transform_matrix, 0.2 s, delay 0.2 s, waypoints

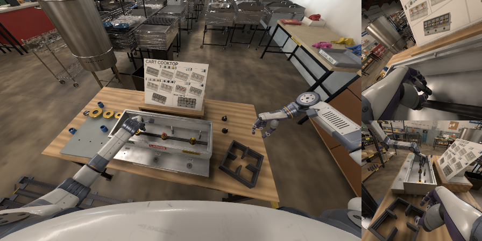R 439 -390 1012, -44 23 -87, 46 89 0, 17, tips 15 24 124, 15 70 125, 6 43 74, -10 40 66, -21 39 59. L 587 254 861, 12 -4 -99, -94 -33 -10, 12, tips 15 -32 123, 26 -63 124, 4 -54 119, -10 -41 58, -22 -40 53. Base. Head 0 52. Camera 122 -1 1524, 62 0 -79, 0 -100 0
right matrix: -0.771 0.461 -0.439 0.439 0.400 0.887 0.230 -0.390 0.496 0.001 -0.868 1.012; gripper: 0.017; thumb: 0.015 0.024 0.124; index: 0.015 0.070 0.125; middle: 0.006 0.043 0.074; ring: -0.010 0.040 0.066; little: -0.021 0.039 0.059
left matrix: 0.318 -0.940 0.125 0.587 -0.945 -0.325 -0.043 0.254 0.081 -0.104 -0.991 0.861; gripper: 0.012; thumb: 0.015 -0.032 0.123; index: 0.026 -0.063 0.124; middle: 0.004 -0.054 0.119; ring: -0.010 -0.041 0.058; little: -0.022 -0.040 0.053
base: 0.000 0.000 0.000
head: -0.001 0.907

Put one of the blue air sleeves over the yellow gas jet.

right matrix: -0.772 0.462 -0.437 0.441 0.402 0.887 0.228 -0.389 0.492 0.000 -0.870 1.012; gripper: 0.018; index: 0.015 0.068 0.125; middle: 0.006 0.044 0.074; ring: -0.010 0.041 0.066; little: -0.021 0.039 0.058
left matrix: 0.320 -0.940 0.120 0.590 -0.943 -0.328 -0.054 0.254 0.090 -0.096 -0.991 0.857; gripper: 0.028; thumb: 0.015 -0.027 0.124; index: 0.024 -0.068 0.125; middle: 0.007 -0.070 0.126; ring: -0.010 -0.041 0.063; little: -0.021 -0.039 0.059
base: 0.000 0.000 -0.001
